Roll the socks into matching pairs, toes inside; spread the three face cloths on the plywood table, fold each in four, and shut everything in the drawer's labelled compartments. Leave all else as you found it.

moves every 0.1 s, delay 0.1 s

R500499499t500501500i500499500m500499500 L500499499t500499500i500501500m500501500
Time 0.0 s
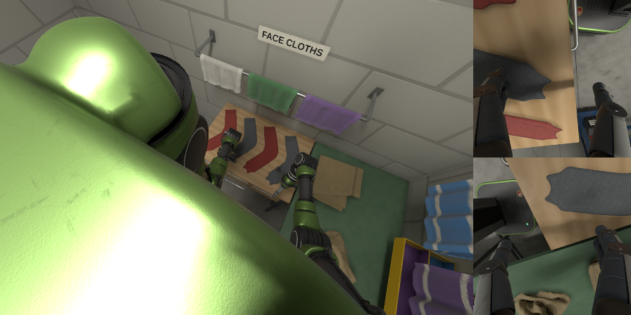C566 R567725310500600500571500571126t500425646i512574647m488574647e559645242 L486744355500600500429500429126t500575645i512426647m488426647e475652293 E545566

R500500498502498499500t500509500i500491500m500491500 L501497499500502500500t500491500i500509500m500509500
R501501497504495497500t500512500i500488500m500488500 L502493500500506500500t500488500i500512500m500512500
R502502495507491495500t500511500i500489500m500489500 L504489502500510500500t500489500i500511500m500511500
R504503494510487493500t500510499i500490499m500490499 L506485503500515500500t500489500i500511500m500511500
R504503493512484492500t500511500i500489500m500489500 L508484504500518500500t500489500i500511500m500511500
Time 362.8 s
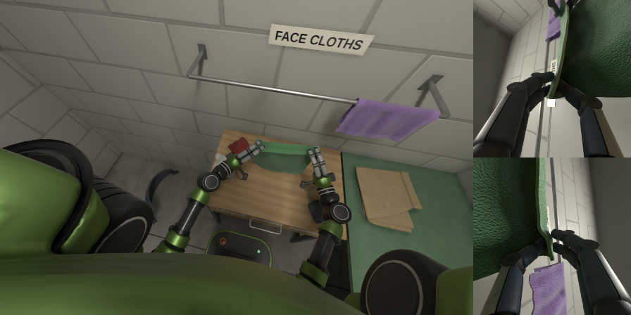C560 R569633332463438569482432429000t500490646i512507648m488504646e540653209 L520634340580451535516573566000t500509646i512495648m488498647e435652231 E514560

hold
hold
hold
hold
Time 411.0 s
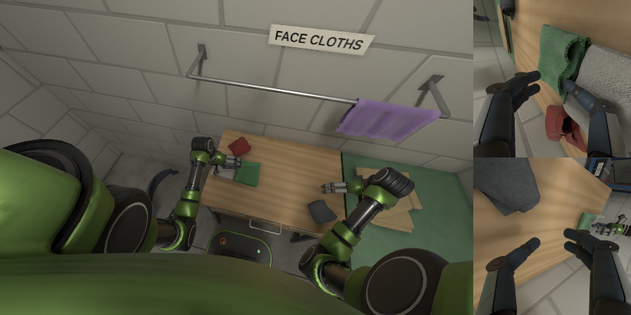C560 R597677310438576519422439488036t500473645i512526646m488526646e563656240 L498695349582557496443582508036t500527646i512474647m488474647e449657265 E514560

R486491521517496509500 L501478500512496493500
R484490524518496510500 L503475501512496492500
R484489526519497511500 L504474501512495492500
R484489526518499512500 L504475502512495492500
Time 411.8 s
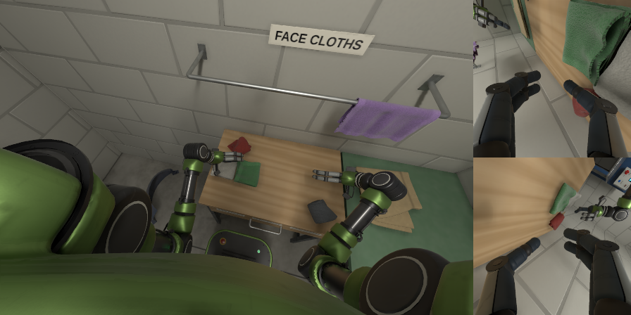C560 R587670328421546540440432459036t500473645i512526646m488526646e563657239 L500679351590540518456586525036t500527646i512474647m488474647e447657253 E514560

R485489524515502516500 L507478504511495491500
R485488524514503517500 L507479504510495491500
R485488523513504518500 L507479504510495491500
R485488523512505518500 L508479505509495491500
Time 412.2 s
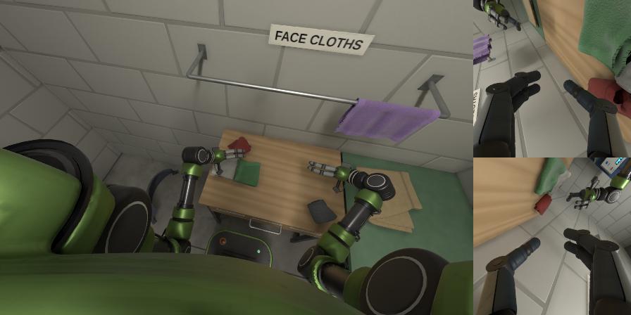C560 R582665336415523547452429448036t500473645i512526646m488526646e562657239 L503672353592528527463587534036t500527646i512474647m488474647e446657248 E514560

R485488523511506518500 L509480505509495491500
R484488522510506518500 L509480505509495490500
R485489522509506518500 L509482506509495490500
R485489521508506519500 L509482506509495490500
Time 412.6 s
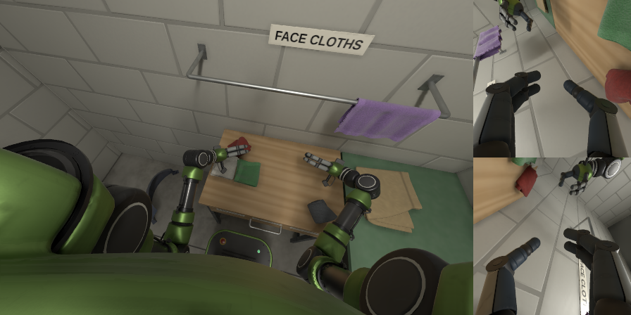C560 R577661344416499554464427442036t500473645i512526646m488526646e561657239 L506665355592515535470586541036t500527646i512474647m488474647e445656245 E514560

R485489521507507519500 L509483505509495491500
R485489520506507519500 L509483505508495491500
R485489520506507520500 L509483505508495490500
R486489519506507520500 L510484506508495490500
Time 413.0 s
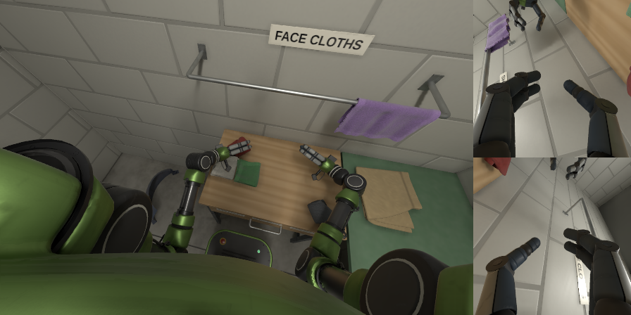C560 R572657352423476559476425438036t500473645i512526646m488526646e560657238 L509659358591502541477585548036t500527646i512474647m488474647e444656243 E514560

R486490518505508520500 L509485506508495490500
R487490517504508519500 L509486505508495490500
R487490517502508520500 L508486505507495490500
R488490516501508520500 L508487504507495490500
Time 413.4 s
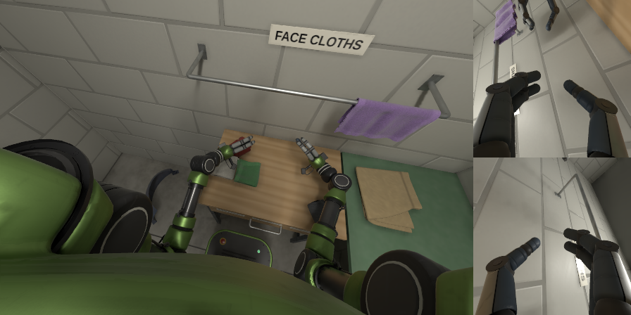C560 R568653358436457563487425436036t500473645i512526646m488526646e558657237 L512654360588488546483582554036t500527646i512474647m488474647e443656242 E514560

R488490515500509520500 L508488504507496491500
R488491514500509519500 L507489504507496491500
R489491513500508518500 L507490504506496491500
R491492511500507517500 L506491503506496492500
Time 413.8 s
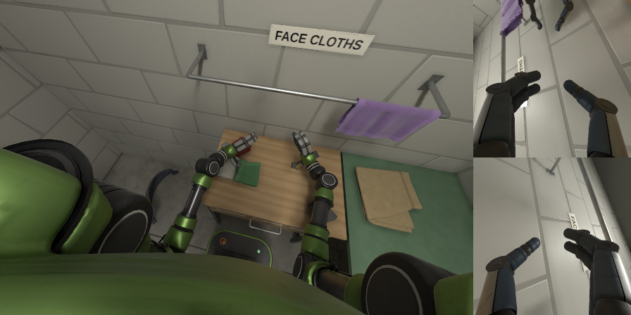C560 R565650363452445568497423436036t500473645i512526646m488526646e557657236 L515650362584476548489580559036t500527646i512474647m488474647e443656242 E514560

R493493508500506514500 L505493502505496493500
R494495506500505511500 L503495501504497495500
hold
L500498500501499498500
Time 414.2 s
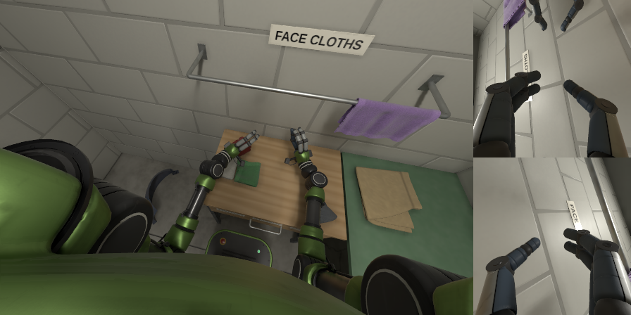C560 R562647367468437571506424436036t500473645i512526646m488526646e556657235 L517648363579466550493577564036t500527646i512474647m488474647e442656243 E514560

hold
L500499499
hold
hold
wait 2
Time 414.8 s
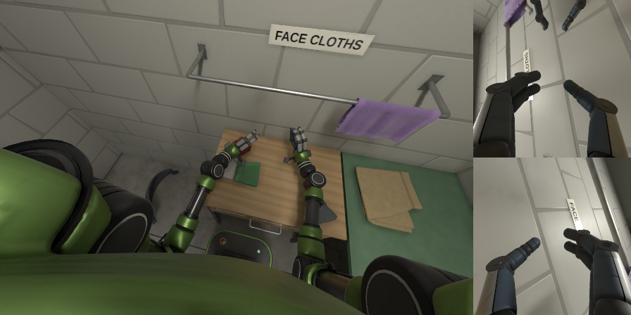C560 R562647368469437572507424436036t500473645i512526646m488526646e556657234 L517647363579465551493577564036t500527646i512474647m488474647e442656243 E514560

R500498499 L500499499
hold
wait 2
L500499499 B500499499
B500493491
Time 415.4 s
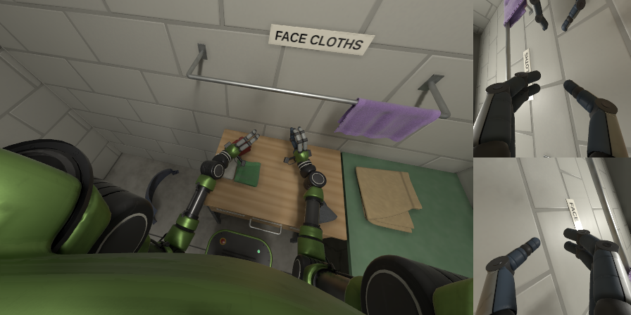C560 R562647368469437571507424436036t500473645i512526646m488526646e556657234 L517647363579465551493577564036t500527646i512474647m488474647e442656243 E514560

B500483475
B500471458
B500461445
B500455438
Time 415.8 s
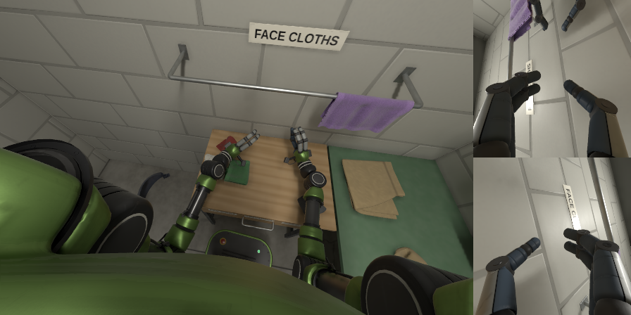C560 R571646365471437572505424436036t500473645i512526646m488526646e560656233 L526646361580464548495577564036t500527646i512474647m488474647e446655243 E514560

B500453435
B499456437
B499462445
B499471458
